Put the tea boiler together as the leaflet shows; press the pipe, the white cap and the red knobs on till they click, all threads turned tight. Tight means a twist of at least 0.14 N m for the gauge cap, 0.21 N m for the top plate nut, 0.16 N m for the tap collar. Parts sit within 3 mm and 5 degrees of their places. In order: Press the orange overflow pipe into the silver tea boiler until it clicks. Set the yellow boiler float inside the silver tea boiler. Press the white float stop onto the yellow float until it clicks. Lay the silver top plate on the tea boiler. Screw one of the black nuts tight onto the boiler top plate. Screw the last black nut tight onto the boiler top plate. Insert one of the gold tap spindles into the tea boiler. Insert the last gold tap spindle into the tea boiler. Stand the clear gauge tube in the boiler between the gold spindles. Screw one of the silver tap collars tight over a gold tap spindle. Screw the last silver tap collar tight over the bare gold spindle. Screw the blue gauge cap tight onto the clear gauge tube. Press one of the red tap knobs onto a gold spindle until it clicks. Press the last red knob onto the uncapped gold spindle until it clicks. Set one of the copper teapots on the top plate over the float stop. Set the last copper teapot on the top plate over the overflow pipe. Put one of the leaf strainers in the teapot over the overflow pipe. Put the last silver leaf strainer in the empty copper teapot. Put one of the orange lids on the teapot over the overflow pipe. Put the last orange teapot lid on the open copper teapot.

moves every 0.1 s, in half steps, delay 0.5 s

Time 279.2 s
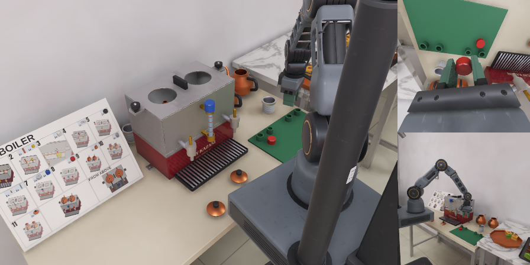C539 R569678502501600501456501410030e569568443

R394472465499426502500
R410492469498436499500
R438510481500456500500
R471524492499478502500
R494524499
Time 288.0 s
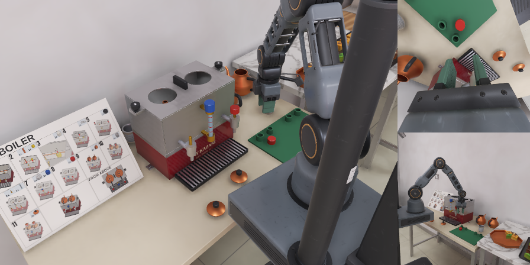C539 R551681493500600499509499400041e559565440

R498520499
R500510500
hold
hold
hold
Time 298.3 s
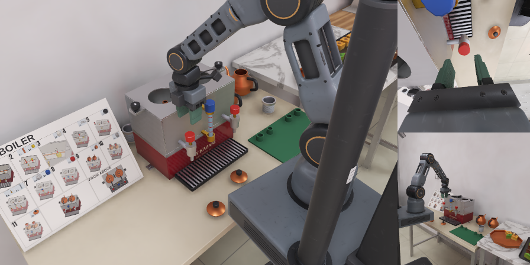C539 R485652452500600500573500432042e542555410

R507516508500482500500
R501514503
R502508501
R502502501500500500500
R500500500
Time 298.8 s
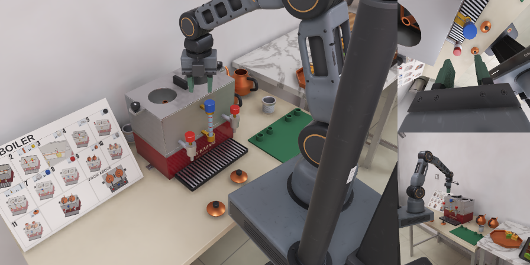C539 R494637463500600500600500496042e549552408

hold
hold
B502500500
B511500502
B525500505
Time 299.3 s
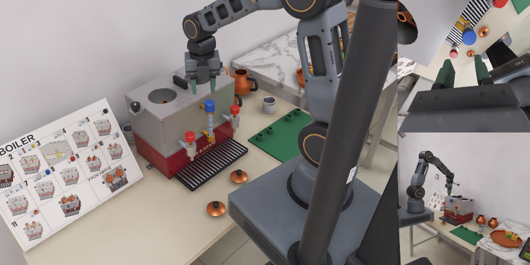C539 R495640464500600500600500504042e549552409

B539500508
B549500509
B556500511
B558501512
B556501512
B550500509
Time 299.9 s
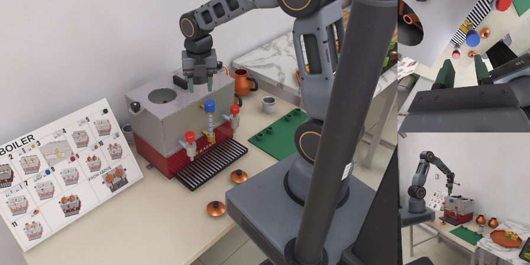C539 R492639467500600500600500505042e546552414

B541500507
B529500507
B514500504
hold
hold
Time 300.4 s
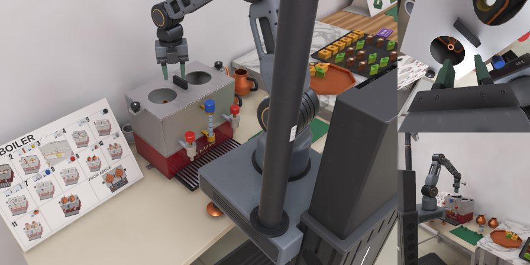C539 R471640489500600500600500509042e527552437

hold
hold
hold
R509496509500498500534
R518496523500496500500
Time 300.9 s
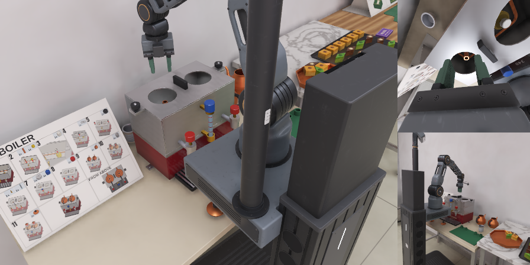C539 R462640498500600500599500511042e519552447

R537506546500492500500
R557516568500486500500
R571520584500482500500
R579522595500482500500
R582524599500482500500
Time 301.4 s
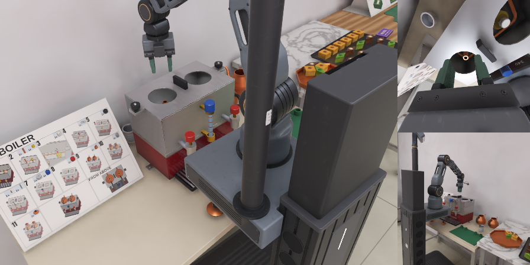C539 R462639498500600500599500512042e519552447

R582526599501480498500
R582526599501480498500
R584524600500480500500
R584524600502480501500
R582524599503482499500
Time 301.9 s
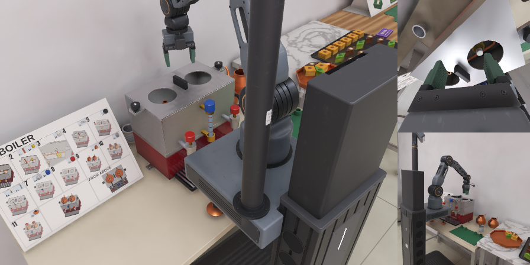C539 R478643518499600500597501524076e521554455

R581526600501482498500
R583526601501480498500
R583526601501480498500
R582526599502480501500
R578540597502482501500
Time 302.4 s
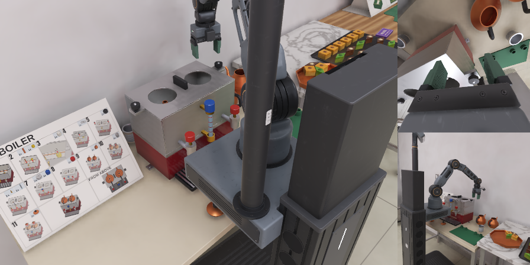C539 R501650545499600499591501542076e524563473

R573556590501484498500
R556584570501486498500
R536606548503490499500
R518612525
R506602510
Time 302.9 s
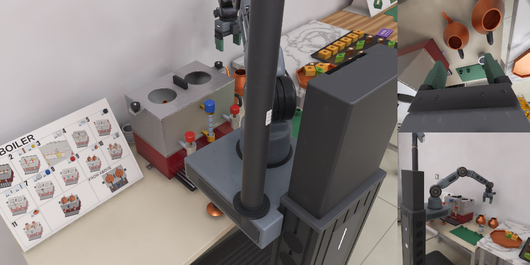C539 R523657573499600499581501558076e532580493

R499574502500500500500
R497544501
R499522502
hold
R500502500
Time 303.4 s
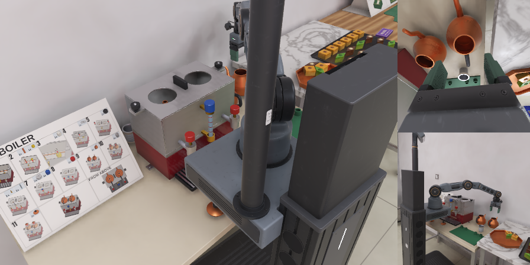C539 R537681589500600500574500567076e538610507

hold
hold
hold
R498510499
R496522498500498500500
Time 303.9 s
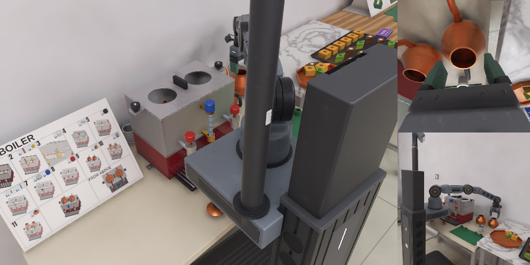C539 R537692589500600500574500567076e538619508

R496528498
R500526500
R500514500
R500504500
hold
hold
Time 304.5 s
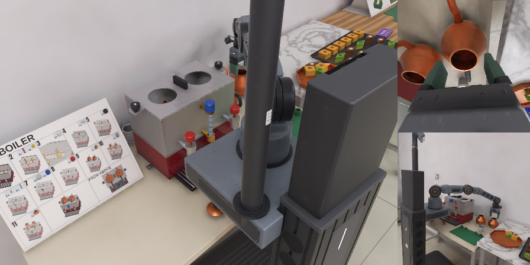C539 R536695589500600500574500567076e538620508

R500500500500500500460
R500500500500500500460
R500500500500500500460
R500500500500500500460
R500500500500500500460
R500500500500500500490
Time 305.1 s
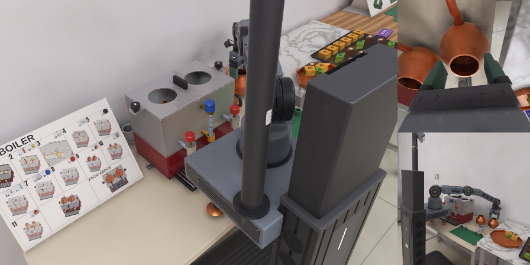C539 R536698589500600500574500567076e537623508

R500498500500500500490
R500496500500500500490
R500490500
R500482500
R500474500
R500450500
R499424497
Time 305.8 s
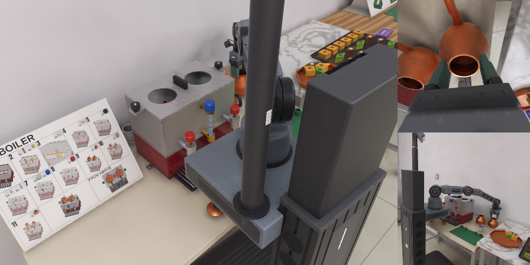C539 R536698589500600500574500567060e537623508

R496398491
R490384484
R482378473
R476380459
R469384446
